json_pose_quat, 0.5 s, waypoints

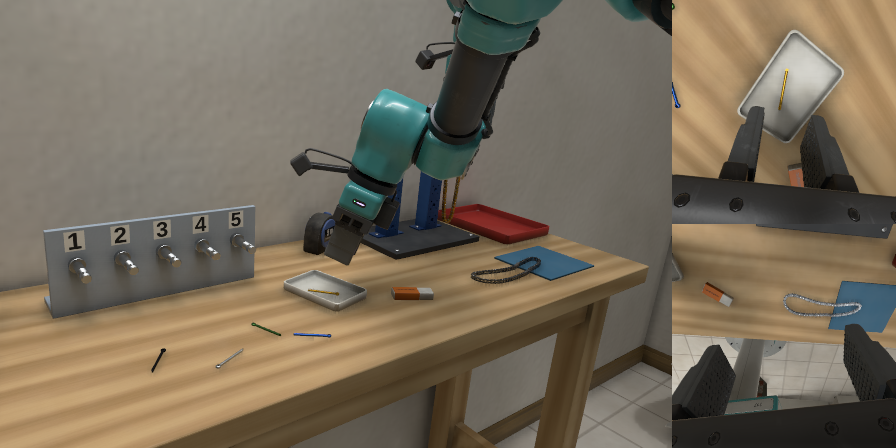R 632 -357 254, 0 0 -100, 0 -100 0, 94. L 690 -124 81, 29 13 -95, 42 -91 1, 34. Camera 246 477 347, 58 -76 -30, -78 -62 6
{"right": {"position": [0.632, -0.357, 0.254], "rotation": [0.000, -1.000, 0.000, 0.000], "gripper": 0.094}, "left": {"position": [0.690, -0.124, 0.081], "rotation": [0.031, -0.963, -0.215, -0.158], "gripper": 0.034}}

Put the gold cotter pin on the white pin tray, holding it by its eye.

{"left": {"position": [0.672, -0.133, 0.137], "rotation": [0.009, -0.975, -0.214, -0.060], "gripper": 0.045}}
